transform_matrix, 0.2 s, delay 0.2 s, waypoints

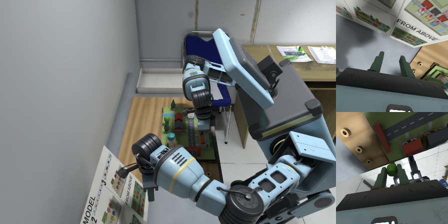R 342 8 134, -20 6 -98, -17 -99 -2, 29. L 567 312 162, 0 0 -100, 18 -98 0, 43. Base. Camera 481 906 952, 3 -80 -60, -100 -3 -1
right matrix: 0.965 -0.170 -0.197 0.342 -0.162 -0.985 0.057 0.008 -0.204 -0.023 -0.979 0.134; gripper: 0.029
left matrix: 0.984 0.176 0.002 0.567 0.176 -0.984 0.000 0.312 0.002 0.001 -1.000 0.162; gripper: 0.043
base: 0.000 0.000 0.000

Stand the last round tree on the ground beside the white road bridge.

right matrix: 0.964 -0.172 -0.205 0.346 -0.167 -0.985 0.042 -0.108 -0.209 -0.006 -0.978 0.133; gripper: 0.024
left matrix: 0.985 0.175 -0.001 0.566 0.175 -0.985 0.004 0.313 -0.001 -0.004 -1.000 0.162
